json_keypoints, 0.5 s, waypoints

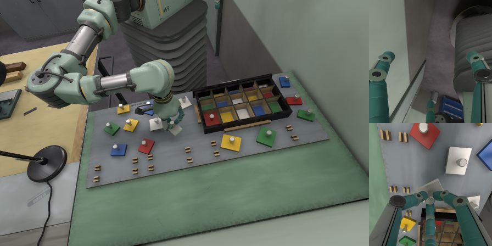R 382 -361 121, 0 0 -100, -44 90 0, 14, tips 0 -15 146, 12 7 147, -14 7 146. L 263 158 353, -11 39 -91, 4 -92 -39, 142, tips 0 82 147, 71 -41 147, -71 -41 147. Base. Camera 689 -552 679, -41 33 -85, 75 65 -11
{"right": {"points": [381.6, -360.4, 240.7, 389.4, -375.9, 120.8, 374.5, -345.1, 120.7], "thumb": [0.0, -15.3, 146.4], "index": [12.2, 7.0, 146.6], "middle": [-14.1, 7.5, 146.3]}, "left": {"points": [276.8, 111.6, 463.2, 266.6, 83.6, 321.4, 259.4, 232.4, 385.3], "thumb": [0.0, 82.0, 146.6], "index": [71.1, -41.0, 146.5], "middle": [-71.1, -41.0, 146.5]}, "base": [0.0, 0.0, 0.000]}

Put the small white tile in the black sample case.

{"right": {"points": [459.2, -155.2, 241.3, 467.2, -161.7, 121.3, 451.8, -149.0, 121.2], "thumb": [0.0, -2.7, 140.2], "index": [-4.8, -2.9, 136.6], "middle": [2.9, -1.9, 136.3]}, "left": {"points": [277.6, 111.7, 463.0, 267.3, 83.7, 321.3, 260.1, 232.6, 385.1]}}
